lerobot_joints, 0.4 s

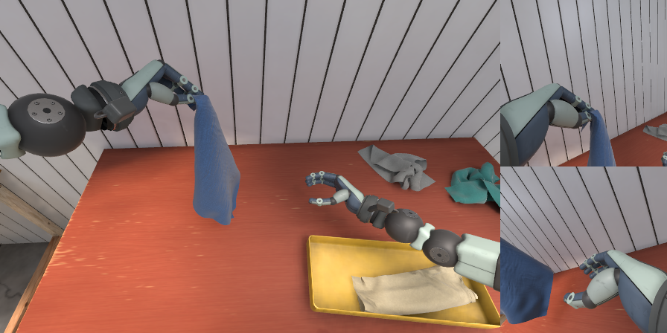R joints 72 81 70 121 -20 -9 -29, 453 -171 1047, 9 98 -17, 100 -9 0, 50, tips 13 8 104, 17 70 105, 4 71 105, -11 71 102. L joints 136 61 72 129 28 14 -10, 481 68 1299, 27 -77 -59, -90 2 -43, 0, tips 11 -35 104, 18 -40 105, 3 -39 104, -10 -38 102. Torso joints 802. Base. Head -3 50. Camera 130 -5 1530, 64 -3 -77, -5 -100 0
{"right_j1.pos": 72.3, "right_j2.pos": 80.7, "right_j3.pos": 69.8, "right_j4.pos": 121.0, "right_j5.pos": -20.1, "right_j6.pos": -8.8, "right_j7.pos": -28.6, "right_grip.pos": 62, "right_thumb_x.pos": 12.7, "right_thumb_y.pos": 8.2, "right_thumb_z.pos": 104.2, "right_index_x.pos": 17.5, "right_index_y.pos": 70.3, "right_index_z.pos": 105.1, "right_middle_x.pos": 3.5, "right_middle_y.pos": 70.6, "right_middle_z.pos": 105.1, "right_ring_x.pos": -10.7, "right_ring_y.pos": 70.9, "right_ring_z.pos": 102.0, "left_j1.pos": 135.6, "left_j2.pos": 60.8, "left_j3.pos": 71.9, "left_j4.pos": 129.4, "left_j5.pos": 27.8, "left_j6.pos": 14.0, "left_j7.pos": -9.5, "left_grip.pos": 0, "left_thumb_x.pos": 10.7, "left_thumb_y.pos": -34.6, "left_thumb_z.pos": 104.4, "left_index_x.pos": 18.4, "left_index_y.pos": -40.2, "left_index_z.pos": 104.9, "left_middle_x.pos": 3.2, "left_middle_y.pos": -39.4, "left_middle_z.pos": 104.3, "left_ring_x.pos": -10.5, "left_ring_y.pos": -37.7, "left_ring_z.pos": 102.3, "t1.pos": 801.5, "forward.pos": 0.0, "left.pos": 0.0, "turn_left.pos": 0.0, "pan.pos": -2.9, "tilt.pos": 50.0}

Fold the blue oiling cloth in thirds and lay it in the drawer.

{"right_j1.pos": 72.3, "right_j2.pos": 80.7, "right_j3.pos": 69.8, "right_j4.pos": 121.0, "right_j5.pos": -20.1, "right_j6.pos": -8.8, "right_j7.pos": -28.6, "right_grip.pos": 62, "right_thumb_x.pos": 12.8, "right_thumb_y.pos": 7.9, "right_thumb_z.pos": 104.2, "right_index_x.pos": 17.4, "right_index_y.pos": 70.5, "right_index_z.pos": 105.1, "right_middle_x.pos": 3.6, "right_middle_y.pos": 70.8, "right_middle_z.pos": 105.1, "right_ring_x.pos": -10.7, "right_ring_y.pos": 71.1, "right_ring_z.pos": 102.0, "left_j1.pos": 135.6, "left_j2.pos": 60.8, "left_j3.pos": 71.9, "left_j4.pos": 129.4, "left_j5.pos": 27.8, "left_j6.pos": 14.1, "left_j7.pos": -9.5, "left_grip.pos": 0, "left_thumb_x.pos": 18.5, "left_thumb_y.pos": -73.6, "left_thumb_z.pos": 78.7, "left_index_x.pos": 13.9, "left_index_y.pos": -15.6, "left_index_z.pos": 90.0, "left_middle_x.pos": 4.6, "left_middle_y.pos": -29.1, "left_middle_z.pos": 97.8, "left_ring_x.pos": -10.4, "left_ring_y.pos": -38.4, "left_ring_z.pos": 102.3, "t1.pos": 801.6, "forward.pos": -0.2, "left.pos": 0.0, "turn_left.pos": 0.0, "pan.pos": -3.0, "tilt.pos": 50.0}
